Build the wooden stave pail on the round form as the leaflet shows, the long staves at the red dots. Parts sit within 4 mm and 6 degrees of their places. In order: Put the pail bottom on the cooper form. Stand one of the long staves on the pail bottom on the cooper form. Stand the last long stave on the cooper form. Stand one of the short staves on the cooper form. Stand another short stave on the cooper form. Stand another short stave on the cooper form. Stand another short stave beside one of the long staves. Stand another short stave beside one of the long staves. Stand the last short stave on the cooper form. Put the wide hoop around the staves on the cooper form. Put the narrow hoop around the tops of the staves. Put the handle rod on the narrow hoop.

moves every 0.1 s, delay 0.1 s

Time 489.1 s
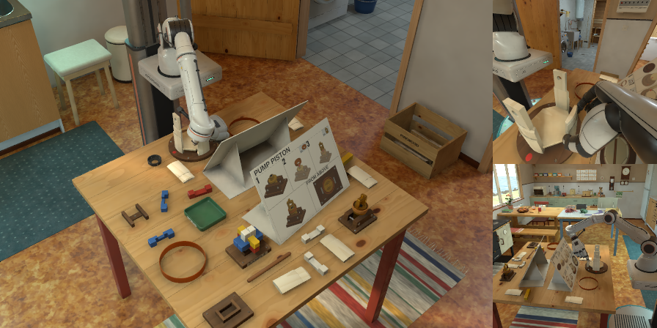C543 R457837663463586535568499573034t521530677i521606678m509564589r486561579l469559572e438741704

Rt500491500i500507500m500499508
Rt500494500m500499508r500497508l501497507
Ri500501500m500500509r500498506l501498505
Ri500499500m500499508l502497505
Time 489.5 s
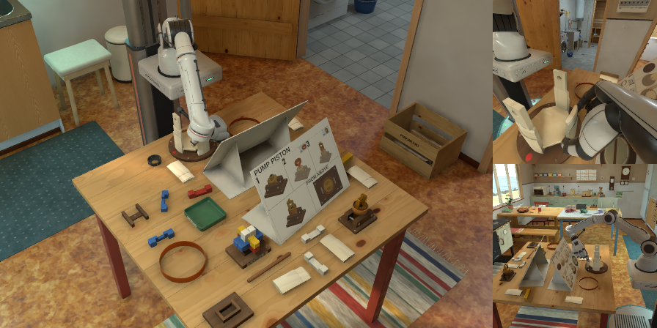C543 R457837663463586535568499573045t521522677i521612678m509563597r486558585l469557577e438741704

Rm500499507r500500503l501498504
Rr500500503
Rr500500503
R500499501499500500500m500500501r500500503l501501502
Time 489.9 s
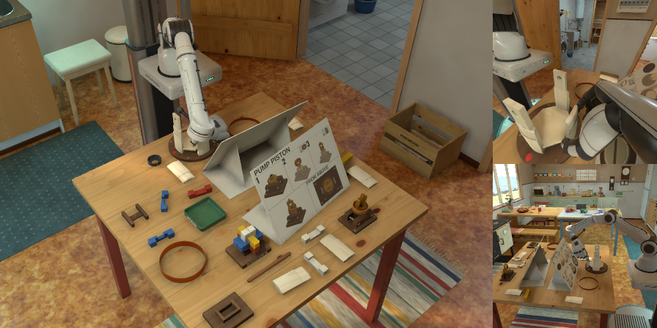C543 R457837663463586535568499573044t521521677i521611678m509562605r486558590l470554582e438741704

R500499500498501499500r500500503
R502499499497504498500r500500503l500501502
R504499495495509495500r500499502
R506500493492513493500
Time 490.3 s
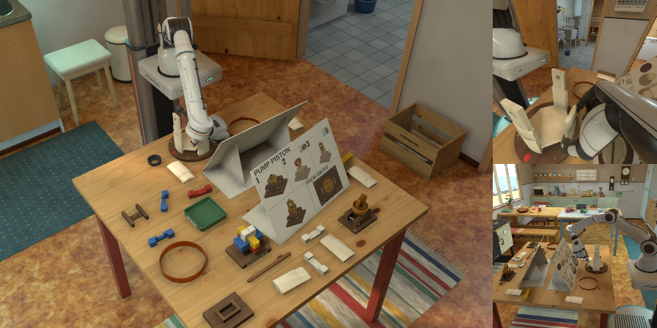C543 R458838662467588533571500570044t521521677i521611678m509562605r486558593l470555584e437739704

R505501494491509492500
R505503498491502493500
R508509506494496495500
R512516514496493497500
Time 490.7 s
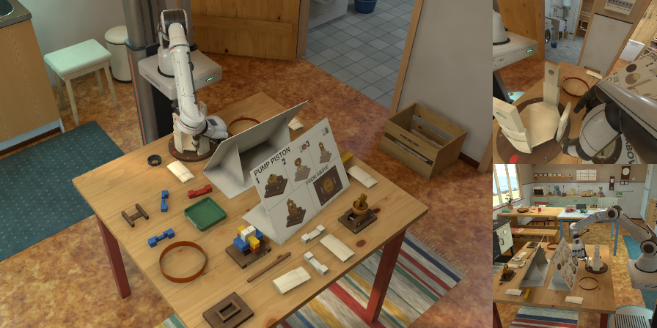C543 R461839660479595525577501563044t521521677i521611678m509562605r486557594l470555584e433733708

R512521516498492498500
R510520515499492498500
R507519513499493499500
R506515510499494500500
